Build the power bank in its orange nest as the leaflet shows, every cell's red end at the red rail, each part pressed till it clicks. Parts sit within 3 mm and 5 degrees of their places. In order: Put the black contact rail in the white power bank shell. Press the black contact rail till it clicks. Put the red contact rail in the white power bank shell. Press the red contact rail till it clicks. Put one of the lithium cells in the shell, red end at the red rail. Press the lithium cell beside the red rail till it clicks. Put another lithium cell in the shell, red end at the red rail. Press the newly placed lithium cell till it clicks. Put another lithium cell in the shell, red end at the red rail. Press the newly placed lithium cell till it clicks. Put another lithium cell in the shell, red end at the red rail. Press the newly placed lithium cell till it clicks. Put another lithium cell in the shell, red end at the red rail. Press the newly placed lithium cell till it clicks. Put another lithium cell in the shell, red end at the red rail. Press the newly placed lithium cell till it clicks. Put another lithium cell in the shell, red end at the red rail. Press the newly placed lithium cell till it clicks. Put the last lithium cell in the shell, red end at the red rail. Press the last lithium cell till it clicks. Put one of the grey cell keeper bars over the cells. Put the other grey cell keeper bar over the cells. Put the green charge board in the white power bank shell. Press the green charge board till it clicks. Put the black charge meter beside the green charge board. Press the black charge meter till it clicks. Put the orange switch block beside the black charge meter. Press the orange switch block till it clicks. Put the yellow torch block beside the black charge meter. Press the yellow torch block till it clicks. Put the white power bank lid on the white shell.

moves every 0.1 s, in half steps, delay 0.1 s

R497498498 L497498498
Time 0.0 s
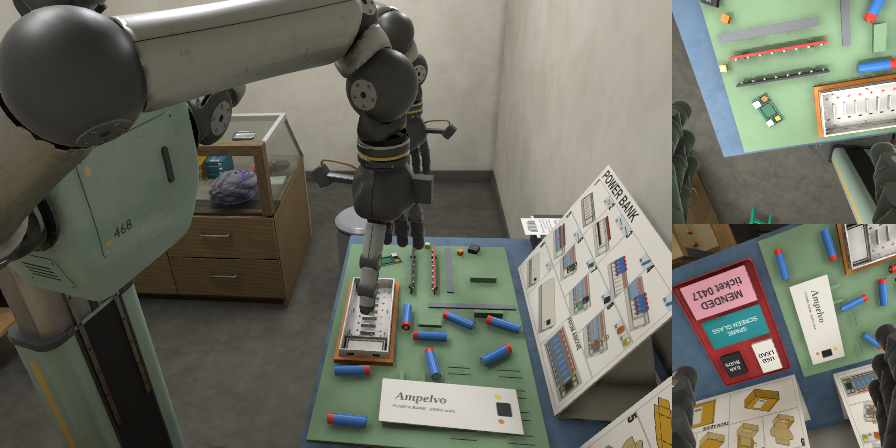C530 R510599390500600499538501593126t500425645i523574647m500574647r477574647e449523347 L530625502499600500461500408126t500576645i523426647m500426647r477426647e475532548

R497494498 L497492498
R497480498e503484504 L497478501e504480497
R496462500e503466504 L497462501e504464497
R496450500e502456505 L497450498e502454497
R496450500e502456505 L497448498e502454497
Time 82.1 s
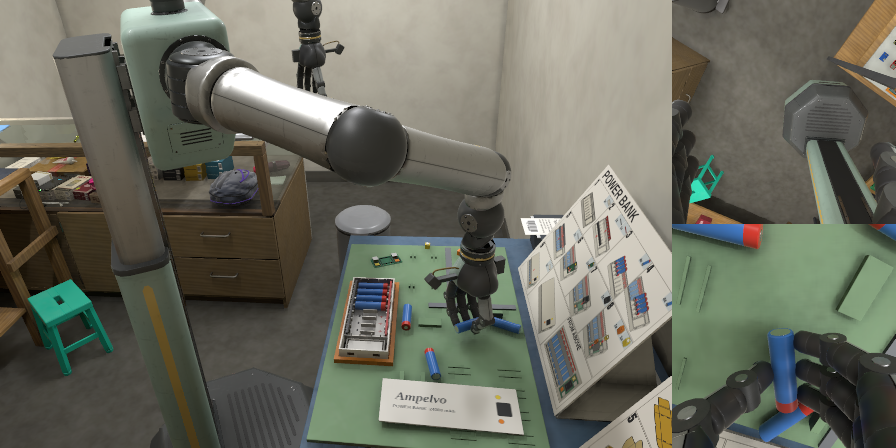C530 R552671445499600501467499594014t500484644i523516646m500516646r477516647e505563403 L479610618499600500533500406126t500576645i523426647m500426647r477426647e415505644

R410470535514526499500
R399484538516530500500
R398492540518530501500
R395502540517530502500
R398510540517530502500
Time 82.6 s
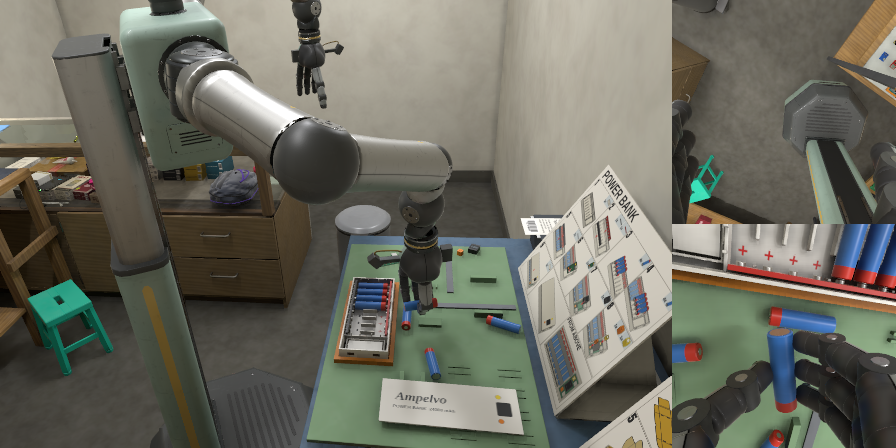C530 R530666454502599513489488599013t500483645i523515646m500515646r477515647e490562391 L478610618499600500533500406126t500576645i523426647m500426647r477426647e415505644

R407514536517528502500
R419516531514524503500
R439512523510518503500
R463506514506510501500
R483502506503504502500
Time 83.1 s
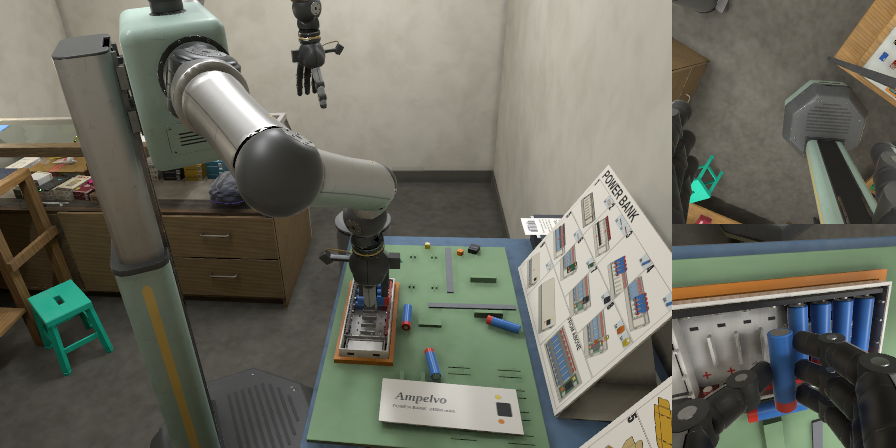C530 R508669463504597524513476596013t500483645i523515646m500515646r477515647e480562385 L478610618499600500533500406126t500576645i523426647m500426647r477426647e415505644

hold
hold
hold
hold
hold
R498506499501498498500
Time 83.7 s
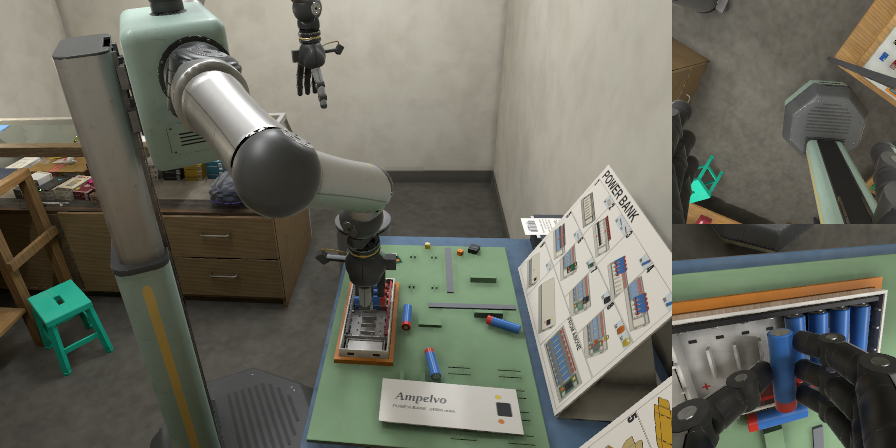C530 R506670464503597526515474595013t500483645i523515646m500515646r477515647e479562385 L478610618499600500533500406126t500576645i523426647m500426647r477426647e415505644

R497514498502496497500
R497516498
R497514501
R497510501
R497506501
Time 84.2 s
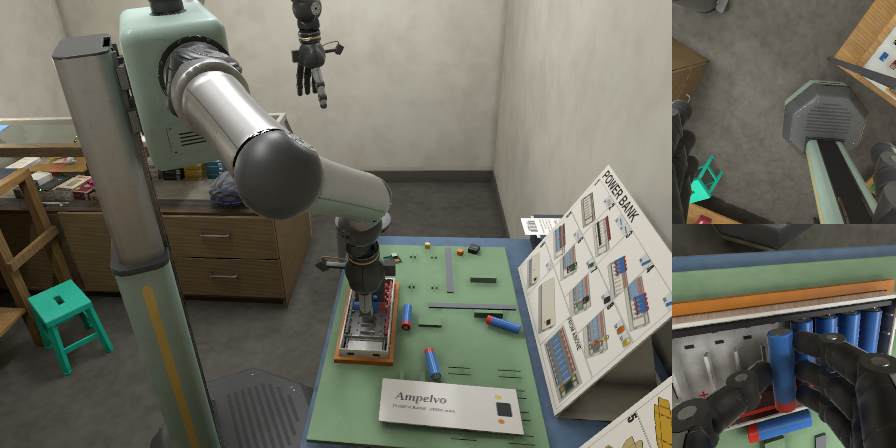C530 R506673464504596527513473595013t500483645i523515646m500515646r477515647e479563385 L478610618499600500533500406126t500576645i523426647m500426647r477426647e415505644

hold
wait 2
R498500499t500506498i500497499m500497499r500497499
R498502499t500501500i500499500m500499500r500499500
Rt500499500i500501500m500501500r500501500
Ri500501500
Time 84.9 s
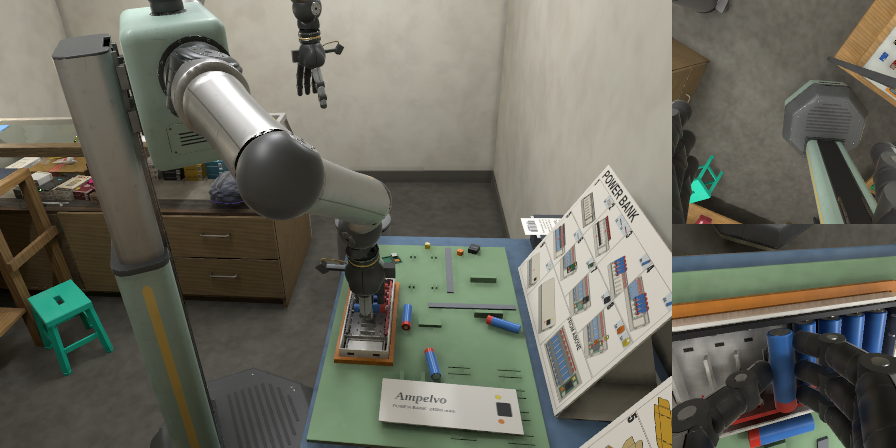C530 R506674463504596527513473595014t500483645i523515646m500515646r477515647e480563385 L478610618499600500533500406126t500576645i523426647m500426647r477426647e415505644

Rt500499500i500502500m500501500r500501500
R499496502m500502500r500502500
R499484506498500499500t500496499i500504500m500504500r500505500
R499474511t500497500i500503500
R500480516499502502500
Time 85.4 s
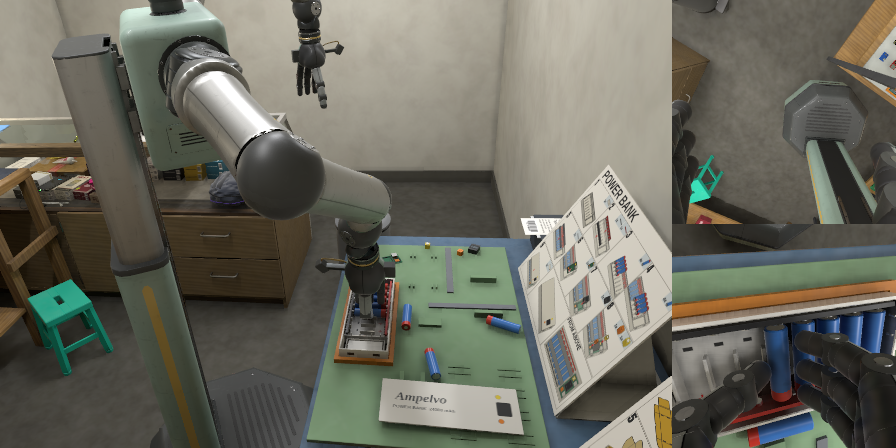C530 R506674464504596526513473595018t500481645i523517647m500517647r477517647e480563385 L478610618499600500533500406126t500576645i523426647m500426647r477426647e415505644

R502490522499502502500t500499500i500501500
R501496519i500501500m500501500
R500500512
R500508504500502500500
R499514502
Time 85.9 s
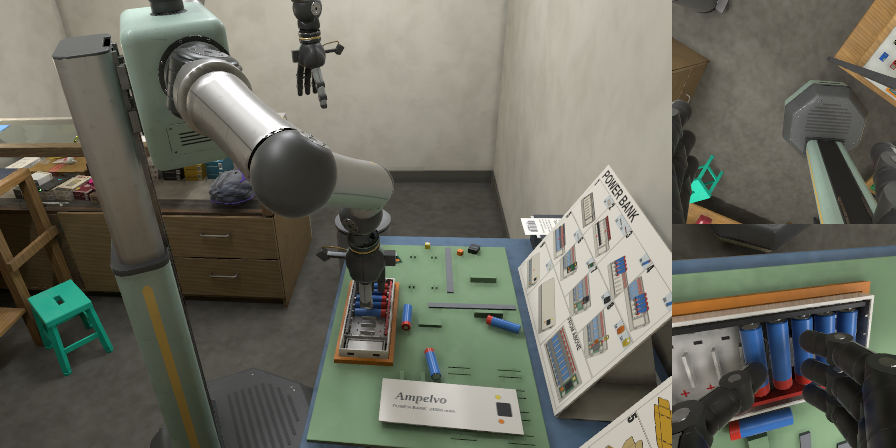C530 R506671468504597525514474596024t500478645i523520647m500520647r477521647e484564387 L479610618499600500533500406126t500576645i523426647m500426647r477426647e415505644

R497512501
R497514501t500498501
hold
Rt500496502
Rt500495503
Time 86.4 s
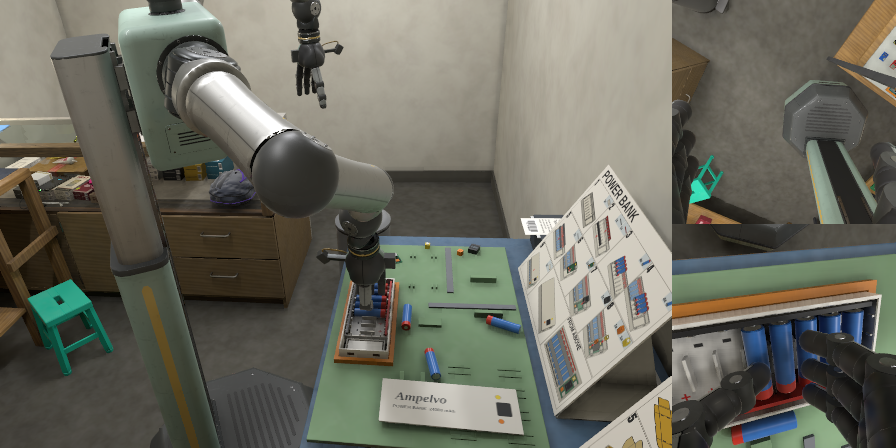C530 R506672468504597525515475596021t500481643i523520647m500520647r477521647e485564388 L478610618499600500533500406126t500576645i523426647m500426647r477426647e416505644

Rt500494503
R501506503
R506488494502510501500t500493503
R513470480501522503500t500493503
R524466456501542507500t500498501
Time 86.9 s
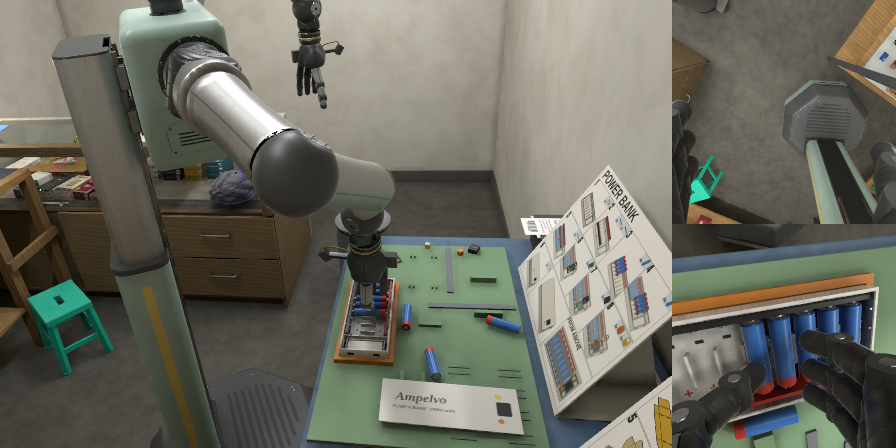C530 R507671467505597524520475595026t500477646i523520647m500520647r477521647e484564388 L479610618499600500533500406126t500576645i523426647m500426647r477426647e416505644

R535474437499560511500t500501499
R540482428498568512500t500503499
R542488427495570513500
R544494428492570514500
R542500432491568513500
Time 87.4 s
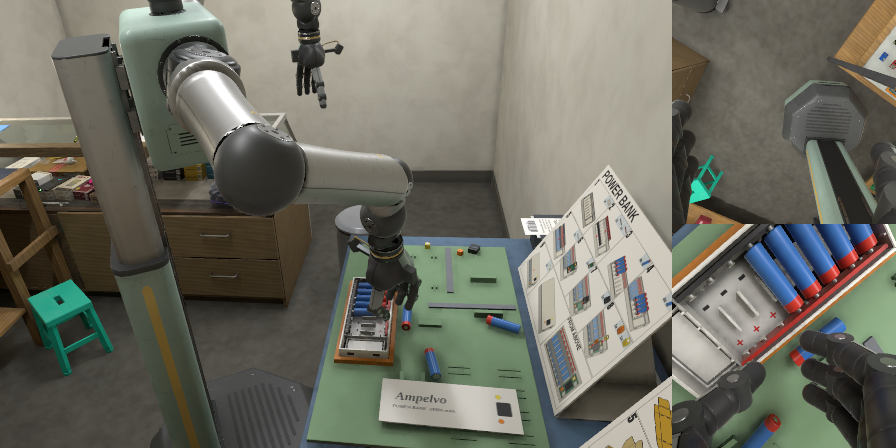C530 R517665451507598519566481573025t500477645i523520647m500520647r477521647e475560383 L478610618499600500533500406126t500576645i523426647m500426647r477426647e415505644

R543506430489568512500
R542512432486566513500
R539512437487560511500
R533512445488554509500
R521508462490538506500
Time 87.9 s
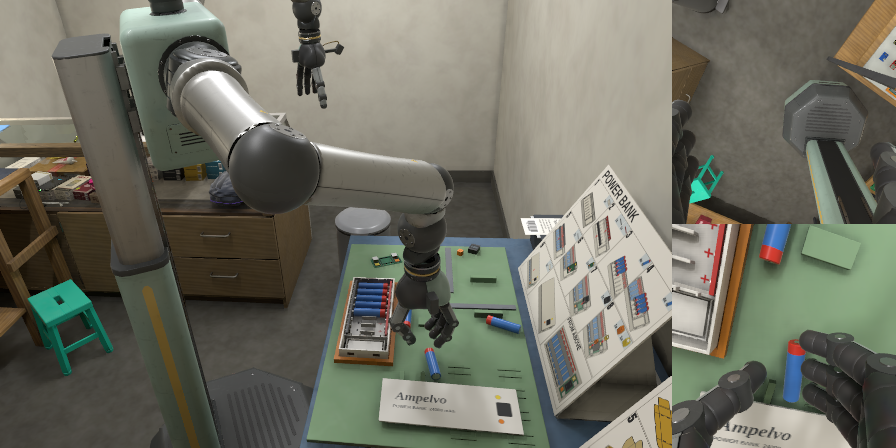C530 R529668433503600506598496522025t500478645i523520647m500520647r477521647e478561385 L478610618499600500533500406126t500576645i523426647m500426647r477426647e415505644

R513504477492522502500
hold
R499498497497502501500
hold
R497498501500500500500
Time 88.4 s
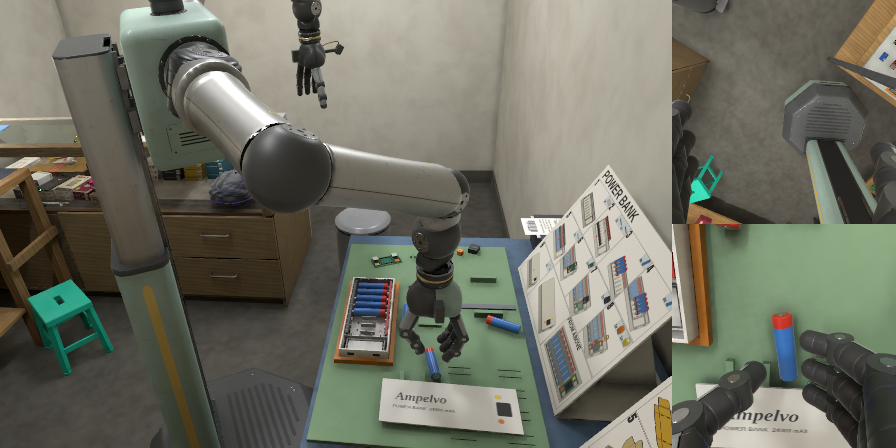C530 R532669427500600500600500502025t500478645i523520647m500520647r477521647e482562386 L478610618499600500533500406126t500576645i523426647m500426647r477426647e415505644

R497502501
R497520501498498499500
R496536503497496498500
R496536503
R497528501
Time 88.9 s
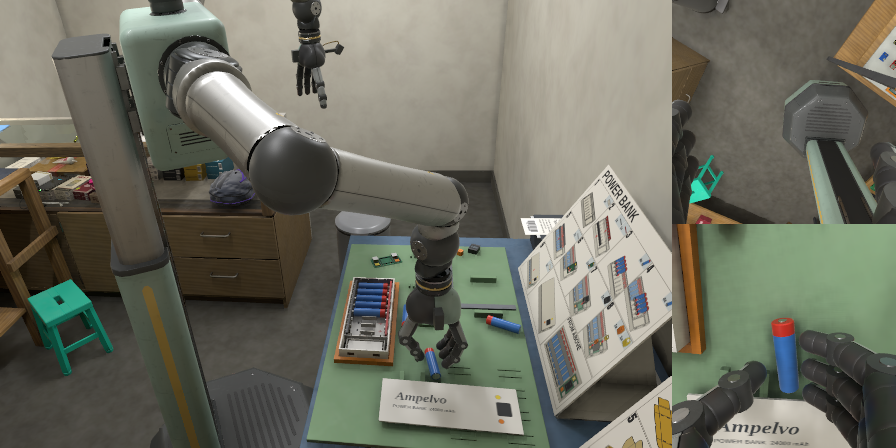C530 R532674427500600499600500504025t500478645i523520647m500520647r477521647e483563387 L478610618499600500533500406126t500576645i523426647m500426647r477426647e415505644

R496518500
R497508501
R497502501
hold
hold
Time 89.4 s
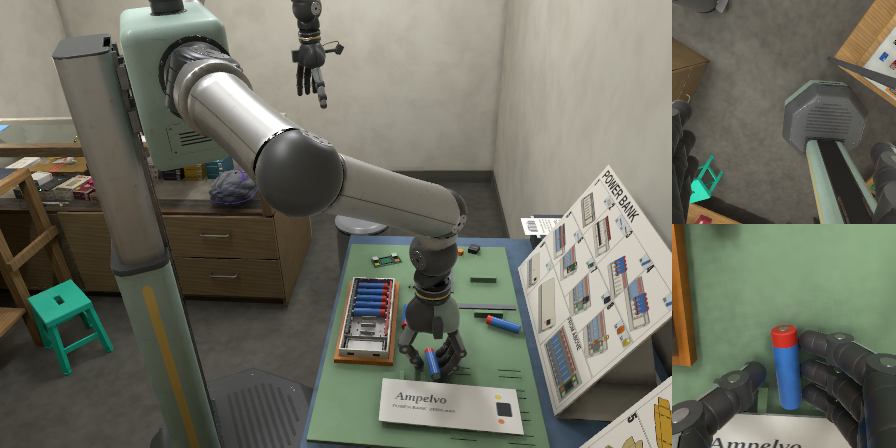C530 R532678427500600499600500504025t500478645i523520647m500520647r477521647e485564388 L478610618499600500533500406126t500576645i523426647m500426647r477426647e415505644

hold
R500500500500498500500t500504500i500496500m500496500r500496500
R499502502t500506500i500495500m500495500r500495500
Ri500495500m500495500r500495500
Rt500506500i500495500m500495500r500494500
Rt500502499i500499500m500499500r500499500
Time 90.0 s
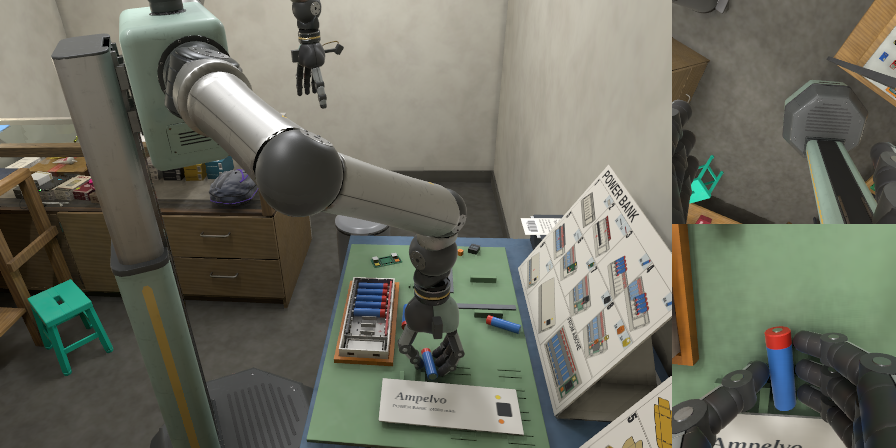C530 R531678427500600499600500505019t500480646i523516647m500516647r477517647e485564388 L478610618499600500533500406126t500576645i523426647m500426647r477426647e415505644

R502500501t500507498i500498499m500498499r500498499
R502486501t500511496i500496498m500496498r500496498
R500468500501498498500t500513495i500495498m500495498r500495498
R494456503501486498500t500511496m500495498r500494498
R487456511501470498500i500494498m500494498
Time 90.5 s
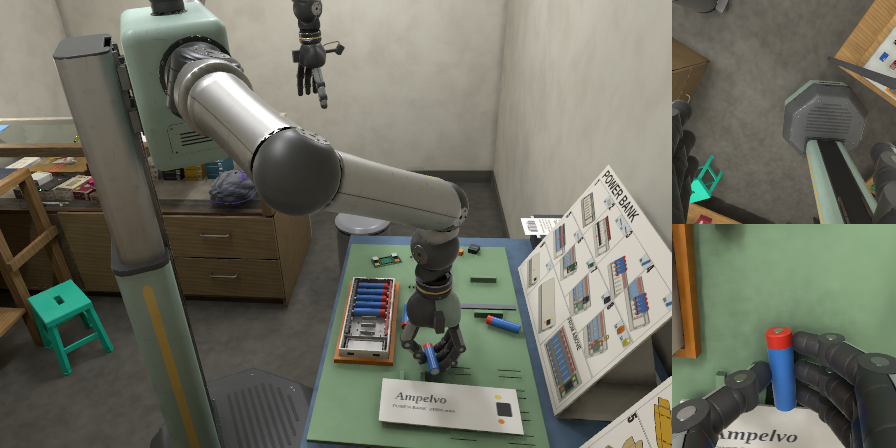C530 R532675427500600499600500505014t500483645i523514646m500514646r477515646e484563387 L479610618499600500533500406126t500576645i523426647m500426647r477426647e415505644

R487468516503448499500
R485484515503432499500
R485492515504424497500
R483494518505422496500
R480494519505422496500
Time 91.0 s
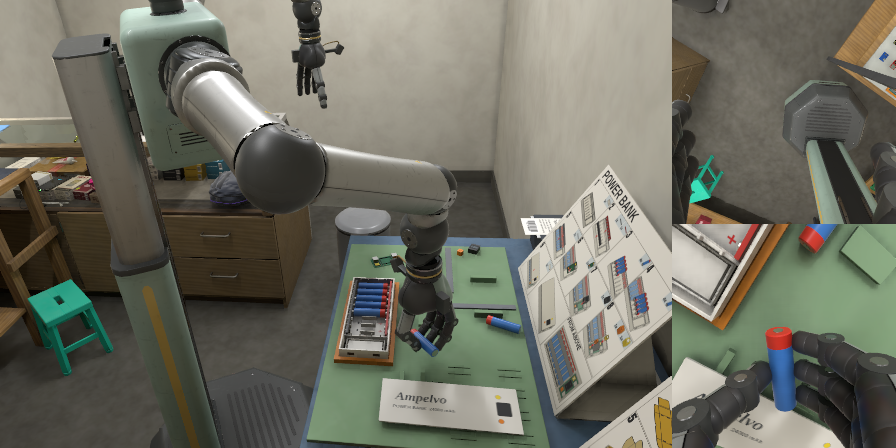C530 R529669431502600502585498552013t500483645i523514646m500514646r477514646e480561385 L479610618499600500533500406126t500576645i523426647m500426647r477426647e415505644

R480492519505422496500
R483492518505422496500
R483494518504422493500
R483496518504424493500
R483496518504424493500
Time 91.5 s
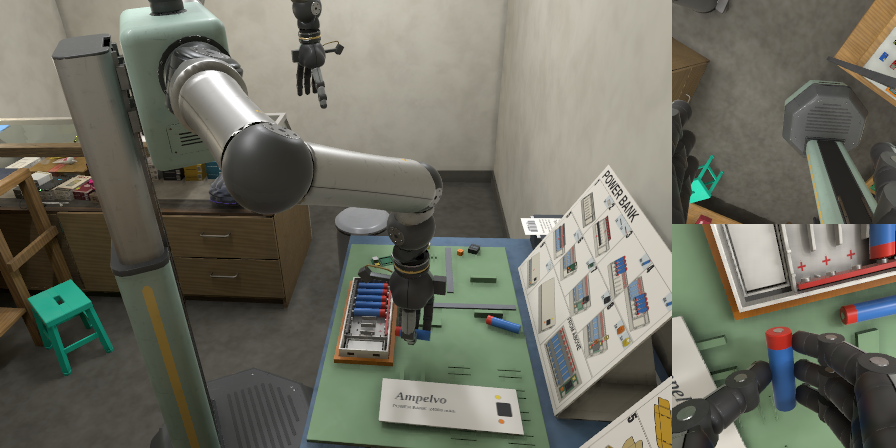C530 R524667436503600508521492597013t500483645i523514646m500514646r477514646e477560384 L478610618499600500533500406126t500576645i523426647m500426647r477426647e415505644

R481496517502424492500
R480496519503422490500
R483496518503424490500
R483496518503424490500
R483498518506424490500e490504497 Le503500499
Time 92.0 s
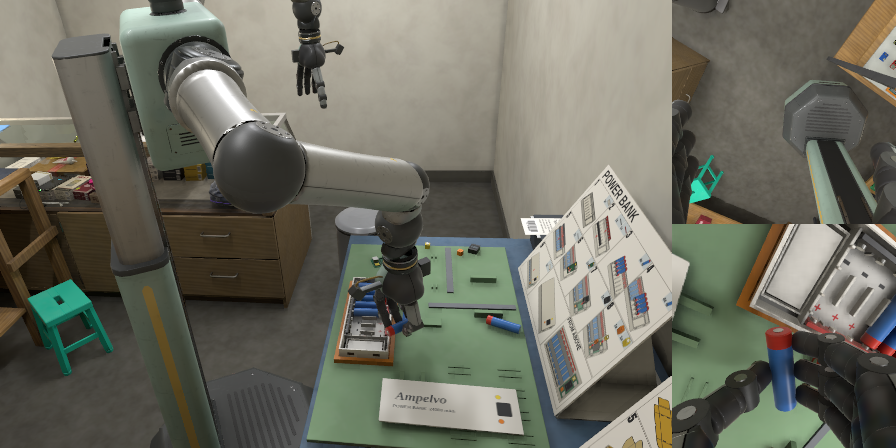C530 R520667441503599513451490587013t500483645i523514646m500514646r477514646e475559383 L478610618499600500533500406126t500576645i523426647m500426647r477426647e415505644

R483498518508422490500
R482498520509422489500
R479502518509424489500
R483502518509424489500
R484500516507424488500
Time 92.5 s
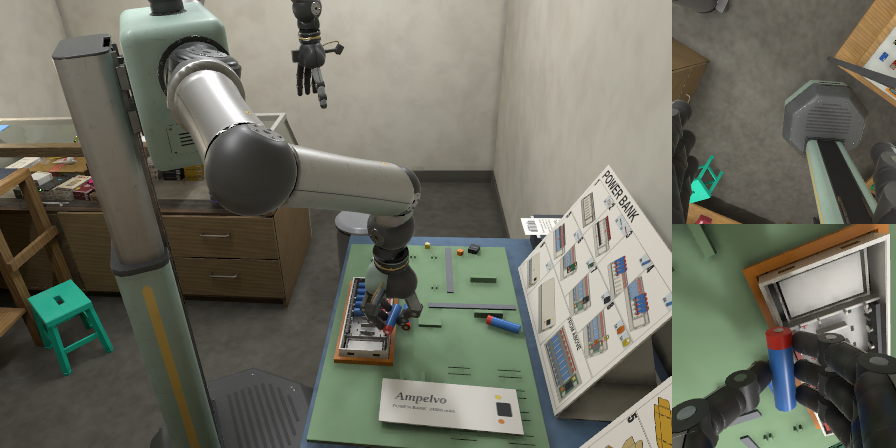C530 R515667446500598521406493533013t500483645i523514646m500514646r477514646e472559382 L478610618499600500533500406126t500576645i523426647m500426647r477426647e415505644

R483502518506424485500
R483502518506424485500
R482502520505422482500
R482504520503426481500
R483504518503426479500
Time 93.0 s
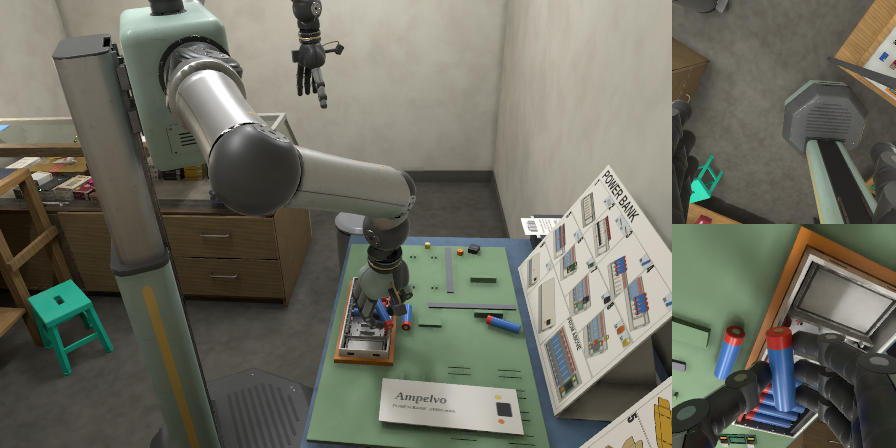C530 R511668451497597525408507462013t500483645i523514646m500514646r477514646e473560382 L479610618499600500533500406126t500576645i523426647m500426647r477426647e415505644

R481504517503426479500
R481502517502426476500
R482502520500428475500
R483502518500432475500
R485502515499440477500
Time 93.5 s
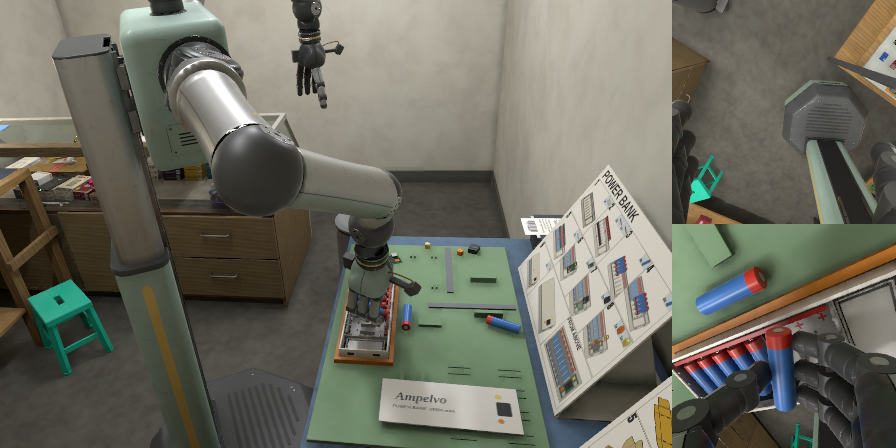C530 R507669456500597526456523413013t500483645i523514646m500514646r477514646e474560383 L478610618499600500533500406126t500576645i523426647m500426647r477426647e415505644

R488502509500458484500
R492500507500474488500
hold
R497500501501496498500
hold
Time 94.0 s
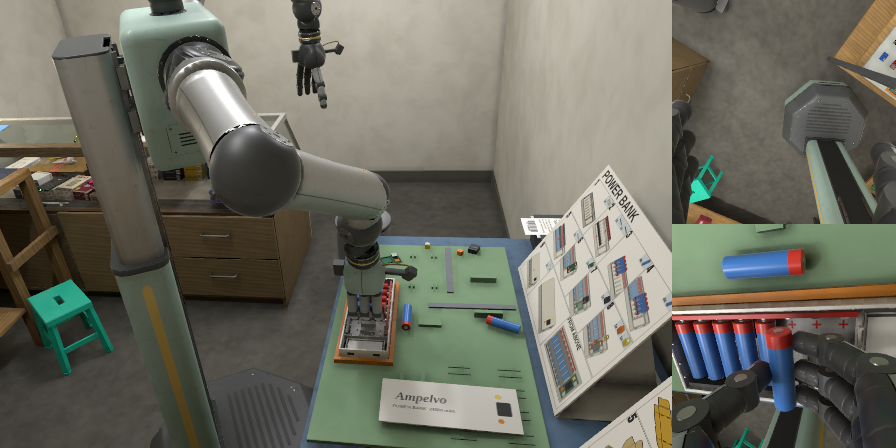C530 R505670458504597526485526405013t500483645i523514646m500514646r477514646e474560382 L478610618499600500533500406126t500576645i523426647m500426647r477426647e415505644

R497498501
R497498501
R496504500499498502500
R497512498
R497516498498498499500
R498516499
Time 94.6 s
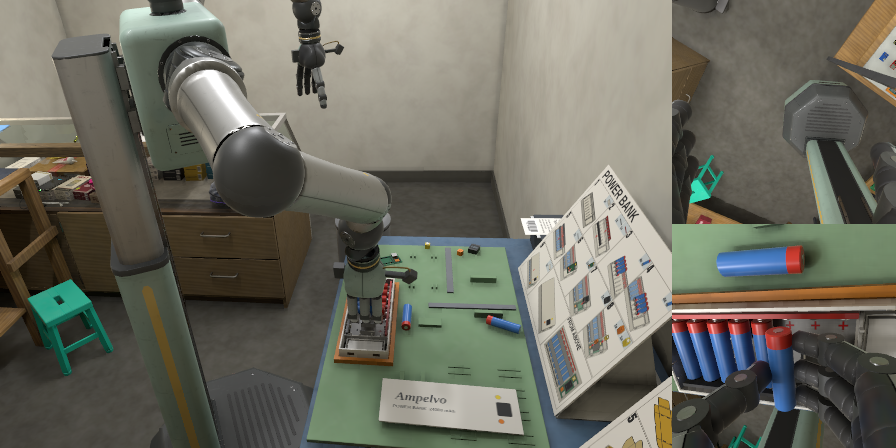C530 R505672458503597526486526404013t500483645i523514646m500514646r477514646e474561383 L478610618499600500533500406126t500576645i523426647m500426647r477426647e415505644

R497512501
R497506501
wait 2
Rt500507498i500496499m500496499r500495499
R498500499t500502499i500498499m500499499r500498499
Rt500499500i500501500m500501500r500501500
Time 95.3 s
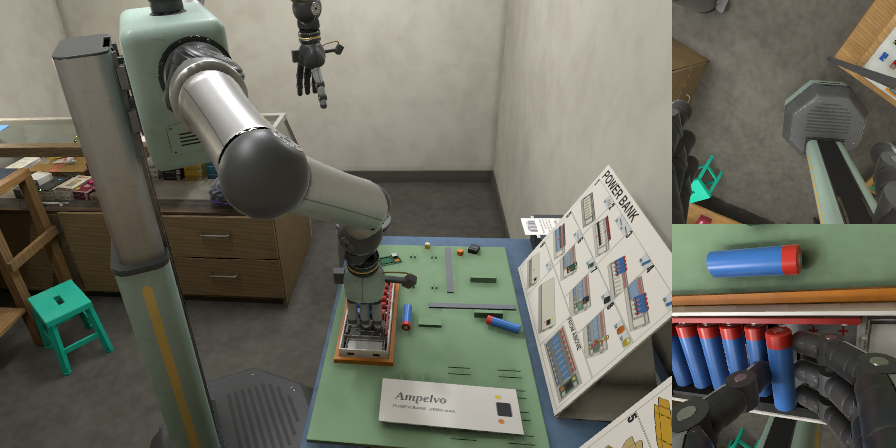C530 R505675458503597525486526404014t500483645i523514646m500514646r477514646e476562383 L478610618499600500533500406126t500576645i523426647m500426647r477426647e415505644

R499500502
R499500502t500499500i500501500m500501500r500501500
R499498502t500498500i500501500m500501500r500501500
R497486505t500496500i500503500m500503500r500503500
R497474514t500495500i500503500m500503500r500503500
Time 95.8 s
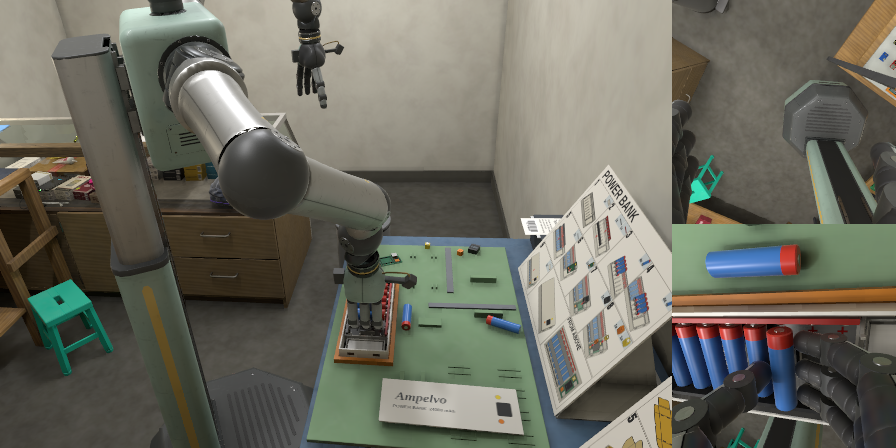C530 R505675458503597525486526404017t500482645i523516646m500516646r477516647e476562383 L478610618499600500533500406126t500576645i523426647m500426647r477426647e415505644

R495478522t500497500i500503500m500503500r500503500
R493490526i500502500m500502500r500502500
R496498520500502500500
R498500512i500501500m500501500
R497508505
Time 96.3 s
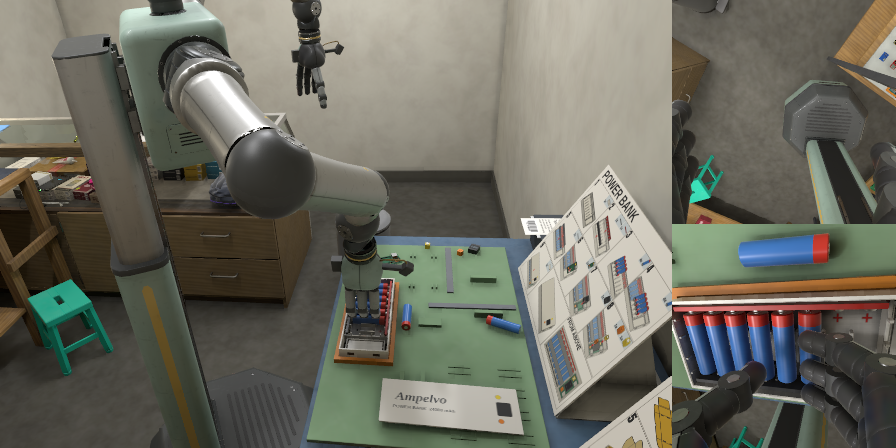C530 R504671463504597525486526404024t500478645i523520647m500520646r477520647e478562384 L478610618499600500533500406126t500576645i523426647m500426647r477426647e415505644

R497514501
R496514500
R497510501r500501500
Ri500502501m500502501r500502501
Ri500503501r500503501
